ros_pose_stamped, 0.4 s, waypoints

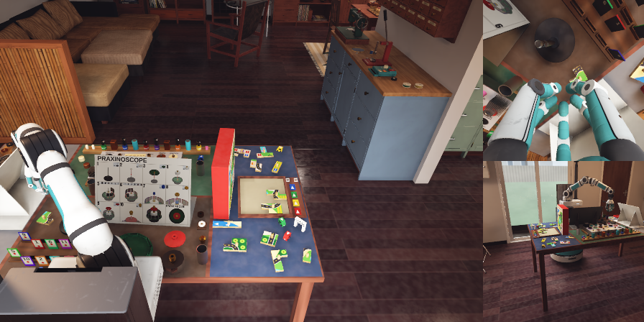R 571 442 957, 0 -1 -100, 19 98 -1, 23, tips 0 -20 147, 19 -6 147, 12 15 146, -11 15 146, -18 -6 146. Base. Camera -454 -320 1880, 80 -3 -60, -2 -100 2
pose: {position: {x: 0.5714, y: 0.4419, z: 0.9571}, orientation: {x: 0.094, y: 0.996, z: -0.004, w: 0.001}}
gripper: {position: 0.0228}
thumb: {thumb_x: 0.0000, thumb_y: -0.0197, thumb_z: 0.1470}
index: {index_x: 0.0186, index_y: -0.0059, index_z: 0.1469}
middle: {middle_x: 0.0116, middle_y: 0.0155, middle_z: 0.1462}
ring: {ring_x: -0.0113, ring_y: 0.0154, ring_z: 0.1463}
little: {little_x: -0.0182, little_y: -0.0062, little_z: 0.1463}
base: {forward: 0.0000, left: 0.0000, turn_left: 0.000}

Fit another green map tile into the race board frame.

pose: {position: {x: 0.5577, y: 0.5080, z: 0.8945}, orientation: {x: 0.026, y: 1.000, z: 0.001, w: 0.000}}
gripper: {position: 0.0224}
index: {index_x: 0.0176, index_y: -0.0057, index_z: 0.1459}
middle: {middle_x: 0.0116, middle_y: 0.0156, middle_z: 0.1462}
ring: {ring_x: -0.0113, ring_y: 0.0155, ring_z: 0.1463}
little: {little_x: -0.0180, little_y: -0.0060, little_z: 0.1463}
